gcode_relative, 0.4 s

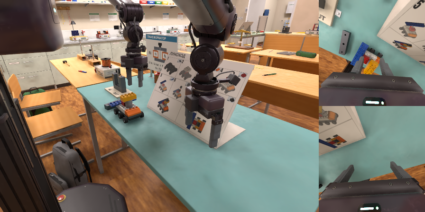R 457 -304 112, 0 0 -100, 0 -100 0, 110. L 381 95 144, -5 -4 -100, 64 -77 0, 47. Base. Camera 190 -657 402, 34 83 -44, 92 -39 -2

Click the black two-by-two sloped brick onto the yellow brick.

T1 G91 G1 X0.0 Y0.4 Z0.2
T2 G91 G1 X57.7 Y48.1 Z-19.1 A-3.3 B3.6 C33.6 S46.6
